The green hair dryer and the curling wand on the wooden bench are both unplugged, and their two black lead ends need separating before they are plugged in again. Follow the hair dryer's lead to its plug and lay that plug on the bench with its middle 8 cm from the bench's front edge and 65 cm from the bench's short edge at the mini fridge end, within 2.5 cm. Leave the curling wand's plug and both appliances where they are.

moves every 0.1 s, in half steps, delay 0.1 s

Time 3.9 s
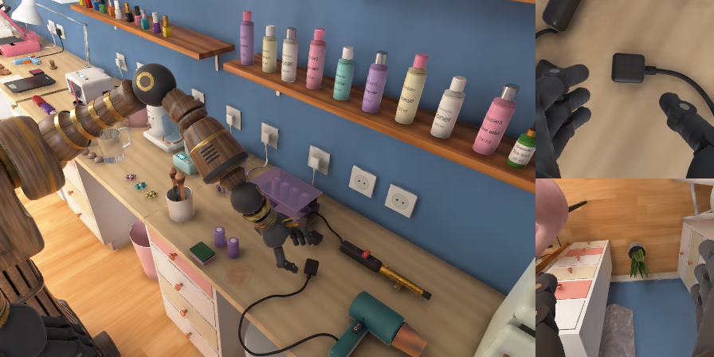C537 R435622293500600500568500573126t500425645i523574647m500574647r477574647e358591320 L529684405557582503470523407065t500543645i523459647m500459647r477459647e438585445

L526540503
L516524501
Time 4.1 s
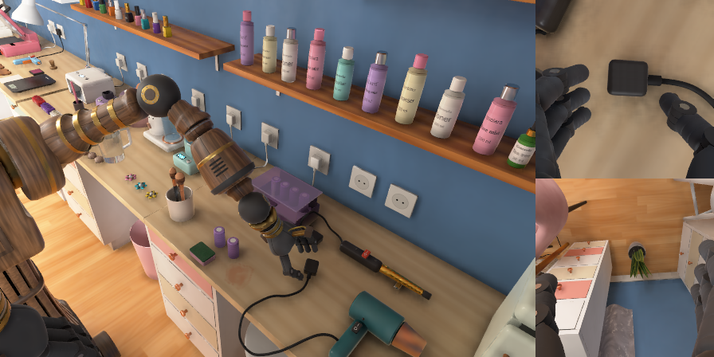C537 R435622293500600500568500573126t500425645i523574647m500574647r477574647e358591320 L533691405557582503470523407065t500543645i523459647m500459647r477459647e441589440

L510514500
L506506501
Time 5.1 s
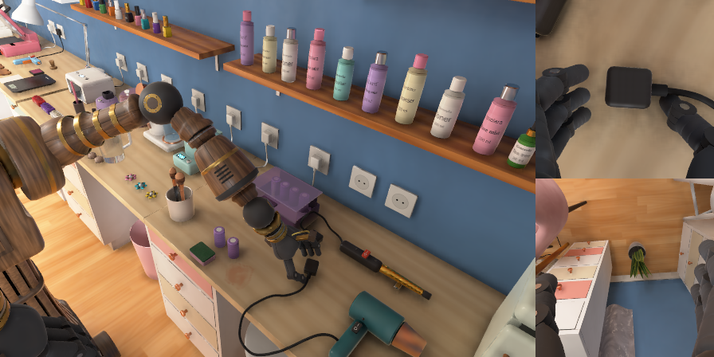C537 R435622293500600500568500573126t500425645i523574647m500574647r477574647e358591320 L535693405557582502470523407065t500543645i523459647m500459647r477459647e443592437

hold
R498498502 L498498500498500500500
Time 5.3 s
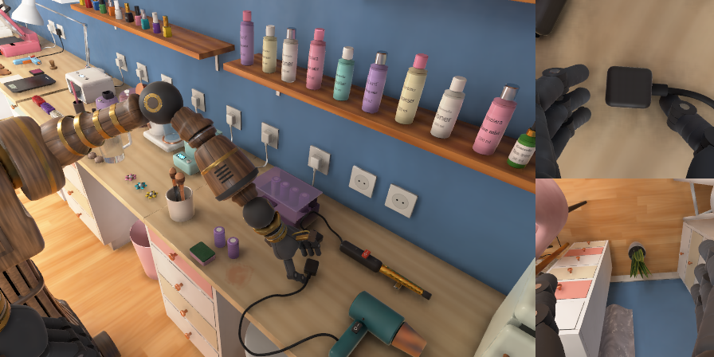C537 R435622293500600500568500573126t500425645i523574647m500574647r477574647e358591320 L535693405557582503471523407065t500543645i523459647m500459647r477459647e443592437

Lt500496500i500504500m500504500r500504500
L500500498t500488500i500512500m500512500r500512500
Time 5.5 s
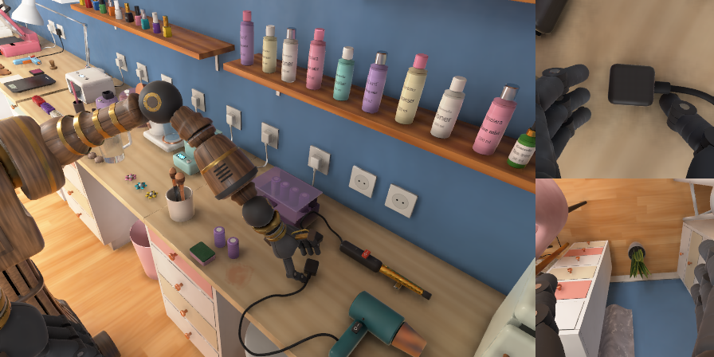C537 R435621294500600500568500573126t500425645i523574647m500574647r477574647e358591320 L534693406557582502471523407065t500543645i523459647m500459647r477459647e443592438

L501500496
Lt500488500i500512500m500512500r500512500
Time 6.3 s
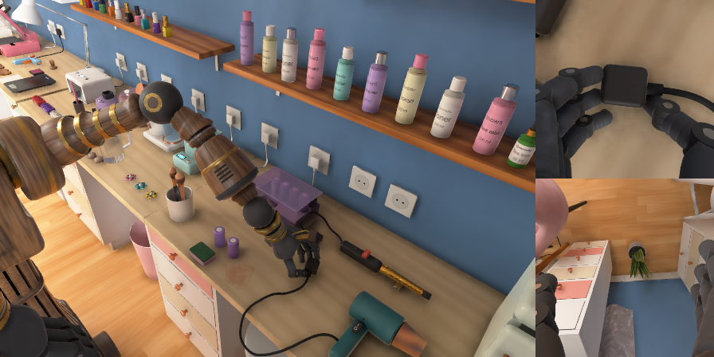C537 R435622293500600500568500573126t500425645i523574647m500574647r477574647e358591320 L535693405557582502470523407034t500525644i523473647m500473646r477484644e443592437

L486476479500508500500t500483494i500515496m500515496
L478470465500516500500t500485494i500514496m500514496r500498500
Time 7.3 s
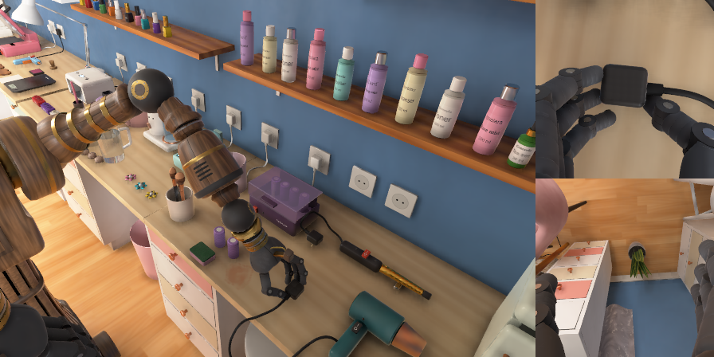C537 R435622293500600500568500573126t500425645i523574647m500574647r477574647e358592320 L521688382554582478437521425034t500525644i523473646m500473646r477485644e439584435

L489524482500510500500
L492516490
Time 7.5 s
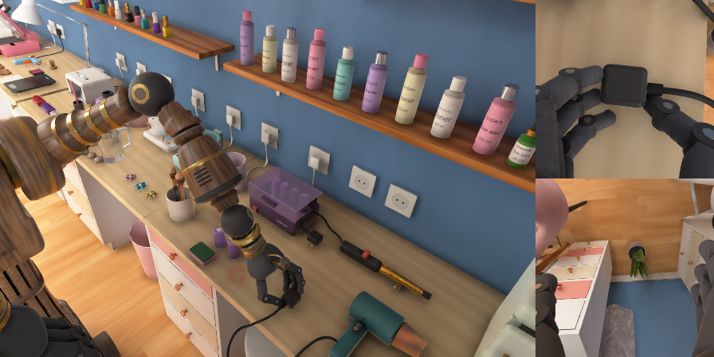C537 R435622293500600500568500573126t500425645i523574647m500574647r477574647e358592320 L520691378552582475433521428034t500525644i523473646m500473646r477485644e440585433

R498498502 L495508495498502500500
R500500500 L498506502
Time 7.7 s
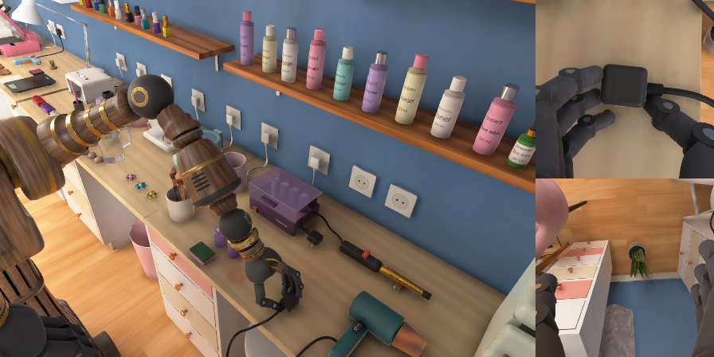C537 R435622293500600500568500573126t500425645i523574647m500574647r477574647e358592320 L519693377552582475433521429034t500525644i523473646m500473646r477485644e440586431

hold
L500498502
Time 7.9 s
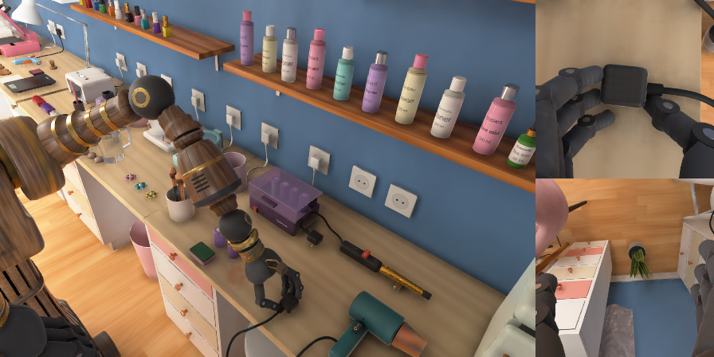C537 R435622293500600500568500573126t500425645i523574647m500574647r477574647e358592320 L519694377552582474432521429034t500525644i523473646m500473646r477485644e440586431

hold
Lt500487496i500511497m500511497
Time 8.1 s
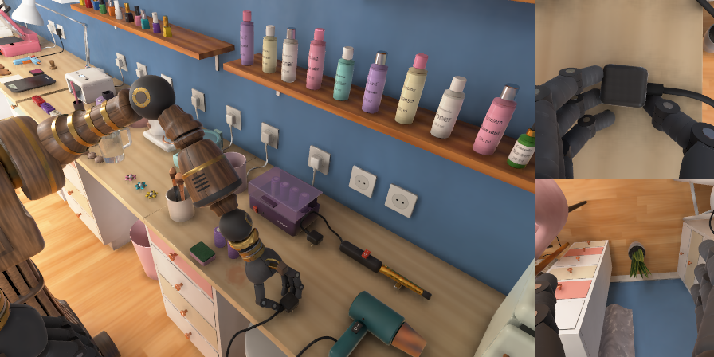C537 R435622293500600500568500573126t500425645i523574647m500574647r477574647e358592320 L519694378552582474432521429034t500525644i523473646m500473646r477484644e440586431

Lt500496499i500504499m500504499
Lt500501500i500499500m500499500r500499500
Lt500502500i500498500m500498500r500498500
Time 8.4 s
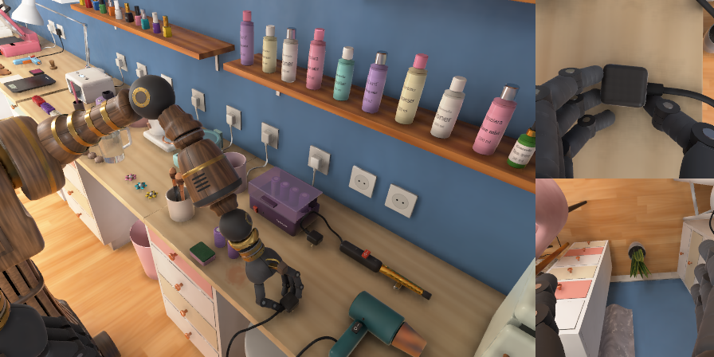C537 R435622293500600500568500573126t500425645i523574647m500574647r477574647e358592320 L519693378552581474432521429035t500526644i523472646m500473646r477484644e440586431

R498500500 L498498498t500503500i500497500m500497500r500496500
Lt500504500i500496500m500496500r500495500
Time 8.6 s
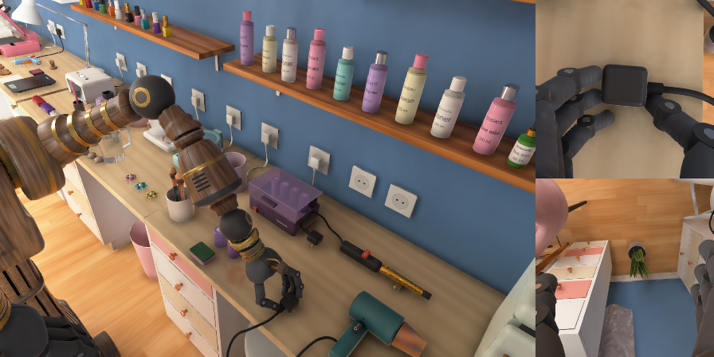C537 R435622293500600500568500573126t500425645i523574647m500574647r477574647e358592320 L519693378552581474432521429038t500527644i523471647m500471647r477484644e440586431

Lt500514500i500487500m500488500r500482502
Li500487500m500491500r500481502
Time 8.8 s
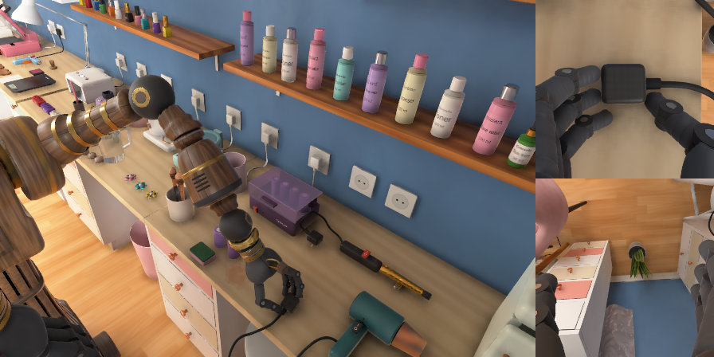C537 R435622293500600500568500573126t500425645i523574647m500574647r477574647e358591320 L519693378552581474432521429041t500529644i523469647m500470647r477481644e440586431

Li500491500m500493500r500483502
Lt500505500i500498500
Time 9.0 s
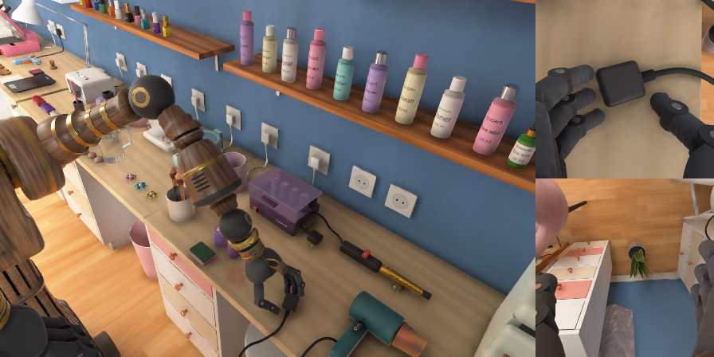C537 R435622293500600500568500573126t500425645i523574647m500574647r477574647e358591320 L519693378552581474432521429055t500536644i523461647m500463647r477470645e440586431

Li500502500r500495501
hold
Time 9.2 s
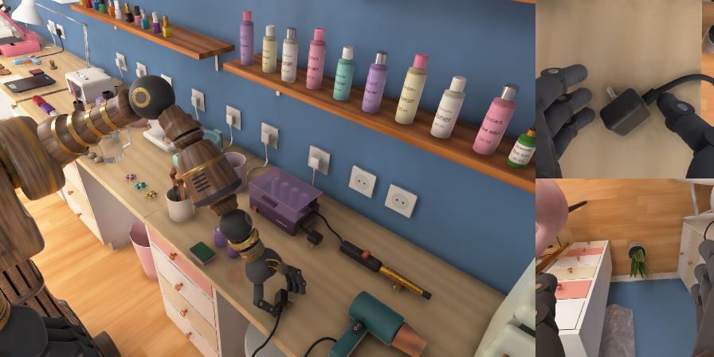C537 R435622293500600500568500573126t500425645i523574647m500574647r477574647e358591320 L519693377552582474432521429061t500540644i523458647m500461647r477464646e440586431

L498496502
L493484505
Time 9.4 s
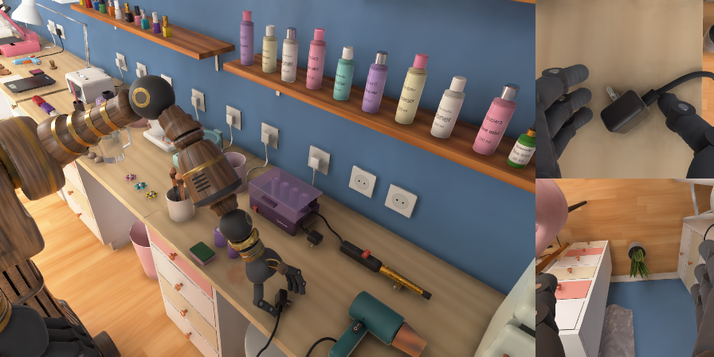C537 R435622293500600500568500573126t500425645i523574647m500574647r477574647e358591320 L519694378552582474432521429062t500541644i523460647m500461647r477461647e440586431

L487468504
L483452505
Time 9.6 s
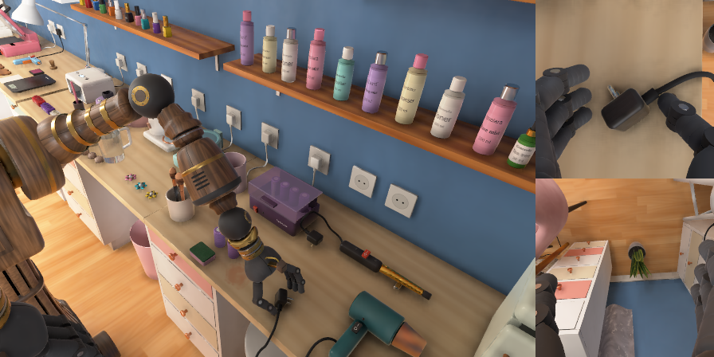C537 R435622293500600500568500573126t500425645i523574647m500574647r477574647e358591320 L518692379552581474432521429062t500541644i523460647m500461647r477460647e440585433

L480438508
L478426510
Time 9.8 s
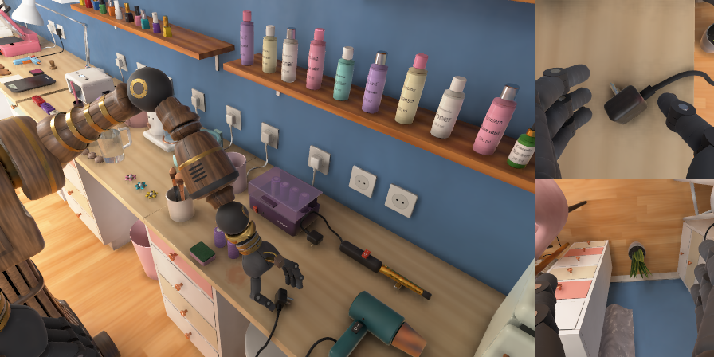C537 R435622293500600500568500573126t500425645i523574647m500574647r477574647e358591320 L517687379552581474432521429062t500541644i523460647m500461647r477460647e438582436

L478420510
R500498502 L482428509
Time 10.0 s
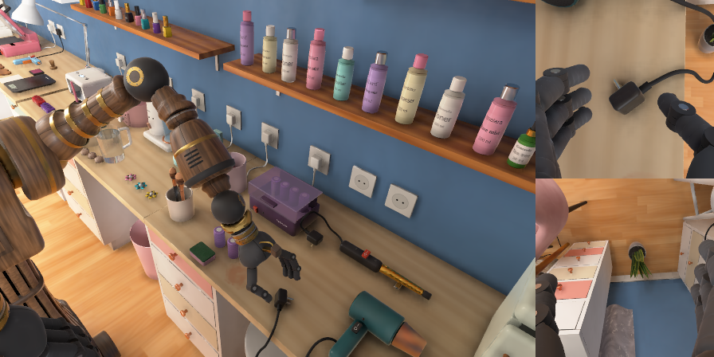C537 R435622293500600500568500573126t500425645i523574647m500574647r477574647e358591320 L514679380552581474432521429062t500541644i523460647m500461647r477460647e435578441

R500498502 L488440510
L493454507
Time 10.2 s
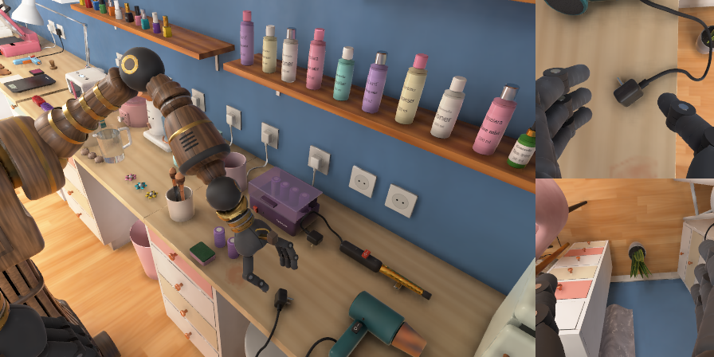C537 R435622293500600500568500573126t500425645i523574647m500574647r477574647e358591320 L512671381552581474432521429062t500541644i523460647m500461647r477460647e432575446

L495466503
R500500500 L496482501
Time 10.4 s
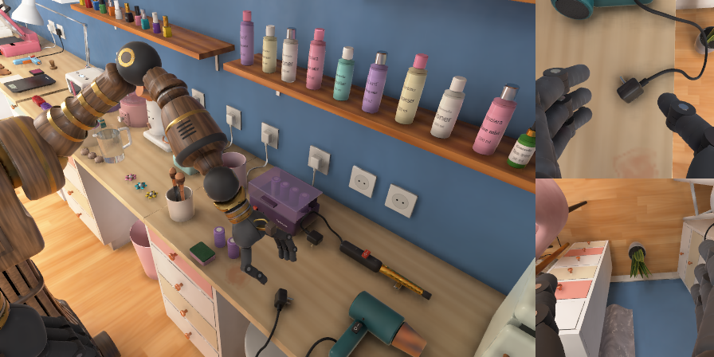C537 R435621293500600500568500573126t500425645i523574647m500574647r477574647e358591320 L512666381552581474432521429062t500541644i523460647m500461647r477460647e430573449

hold
L500498500
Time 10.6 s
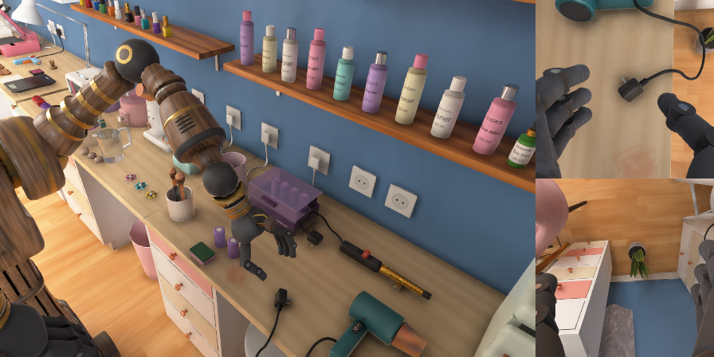C537 R435622293500600500568500573126t500425645i523574647m500574647r477574647e358591320 L511663381552582474432520429062t500541644i523460647m500461647r477460647e429572449

hold
hold
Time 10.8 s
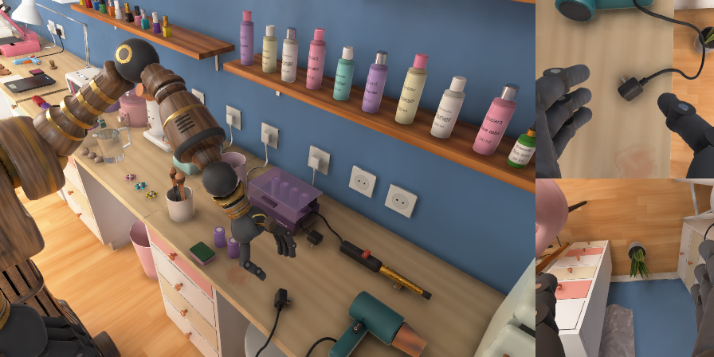C537 R435622293500600500568500573126t500425645i523574647m500574647r477574647e358591320 L511663381552582474432521429062t500541644i523460647m500461647r477460647e429572449

hold
hold
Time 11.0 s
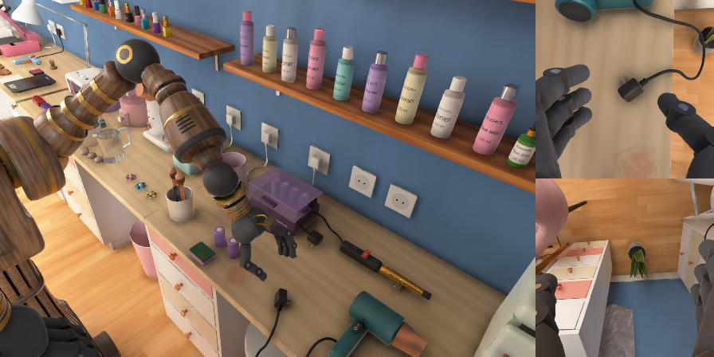C537 R435622293500600500568500573126t500425645i523574647m500574647r477574647e358591320 L511664381552582474432520429062t500541644i523460647m500461647r477460647e429572449

R500498500 L500500500
R502500500 L502502502
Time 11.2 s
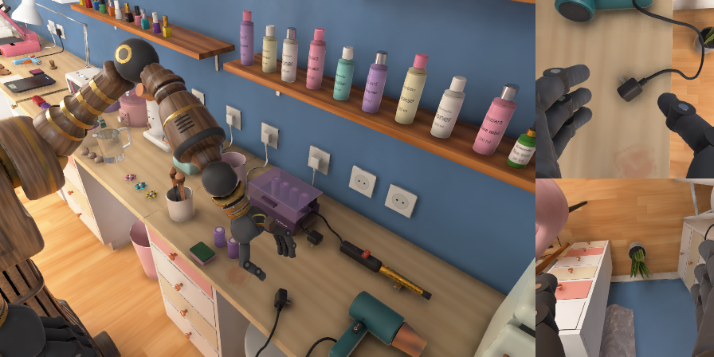C537 R434621293500600500568500573126t500425645i523574647m500574647r477574647e358591320 L511663381552581474432521430062t500541644i523460647m500461647r477460647e429572449

L502500502
hold
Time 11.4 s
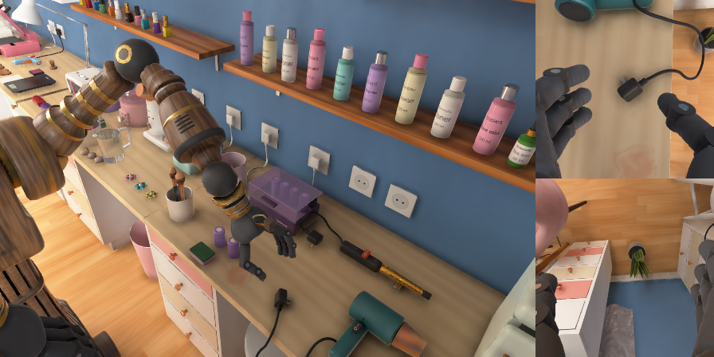C537 R434622293500600500568500573126t500425645i523574647m500574647r477574647e358592320 L511663381552582474432521429062t500541644i523460647m500461647r477460647e429572449

hold
R500498500
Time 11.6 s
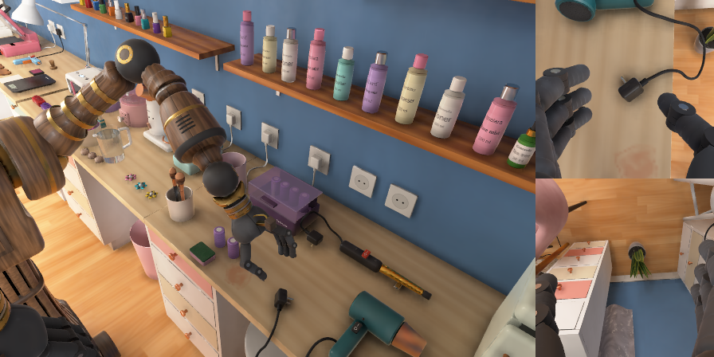C537 R435622293500600500568500573126t500425645i523574647m500574647r477574647e358592320 L511664382552582474432520429062t500541644i523460647m500461647r477460647e429572449

R500500500
hold
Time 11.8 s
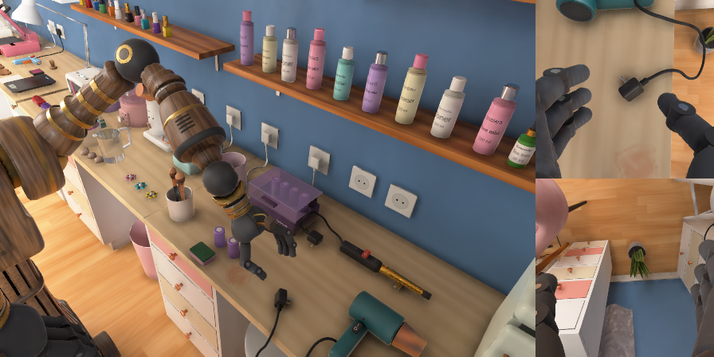C537 R435621293500600500568500573126t500425645i523574647m500574647r477574647e359593319 L511663382552581474432521429062t500541644i523460647m500461647r477460647e429572449

R498498500
hold
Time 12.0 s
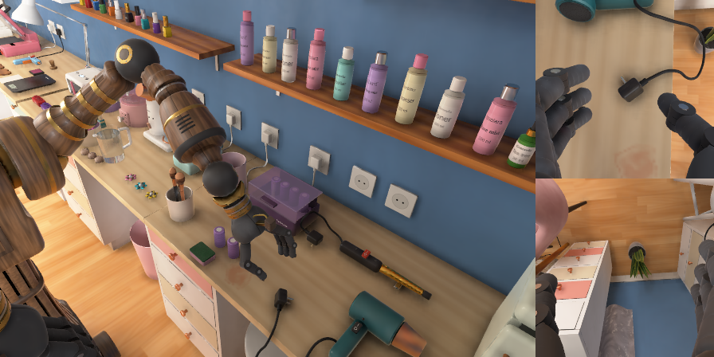C537 R435622293500600500568500573126t500425645i523574647m500574647r477574647e359593319 L511664381552582474432521429062t500541644i523460647m500461647r477460647e429572449

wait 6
R498498502
R498500498
hold
hold
hold
hold
R500500500
hold
hold
R499496504 L497498504
done
